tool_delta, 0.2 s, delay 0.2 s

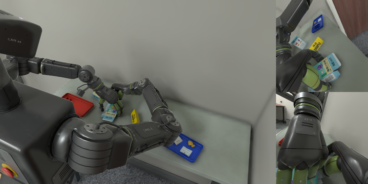R -125 753 821, -49 87 -6, -64 -31 70, 13, tips 15 33 124, 24 61 126, 6 61 125, -10 40 66, -21 39 60. L -125 759 742, 2 100 0, -95 2 30, 74, tips 15 -2 124, 23 -91 126, 6 -91 125, -10 -40 66, -21 -39 59. Base. Camera 773, 1 65 76, 100 -1 0

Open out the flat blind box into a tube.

R499497506500500500511t496489501m500500500r500500499l500500499 L500503501501500500487t500493500i500506500m501504500r500500500l500500499 B500500500
